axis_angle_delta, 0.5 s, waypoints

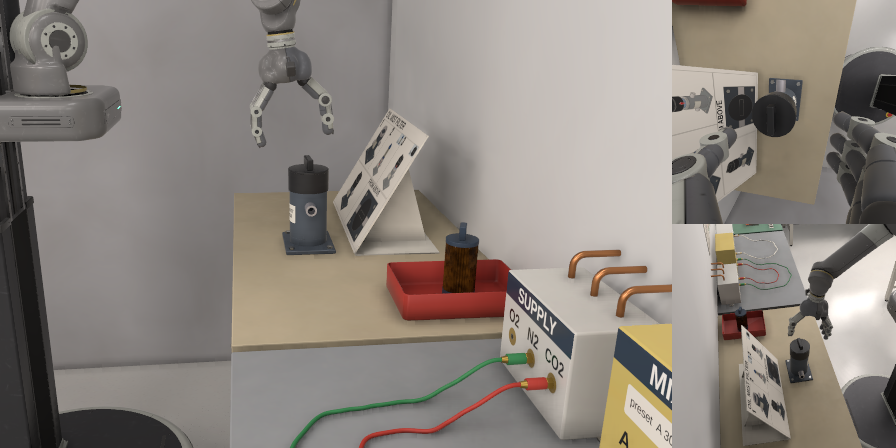R 544 10 264, 13 0 -99, -99 -1 -13, 125, tips 0 -75 176, 30 72 178, 0 73 178, -30 73 178. Base. Camera 430 -1439 508, 14 94 -30, 99 -14 2

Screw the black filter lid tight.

position: -3.3 -0.1 2.4; rotation: -0.17 -0.44 0.88 16.2; gripper: 12.5; thumb: 0.0 0.0 0.0; index: 0.0 0.1 0.0; middle: 0.0 0.0 0.0; ring: 0.0 0.0 0.0
base: 0.0 0.0 0.0
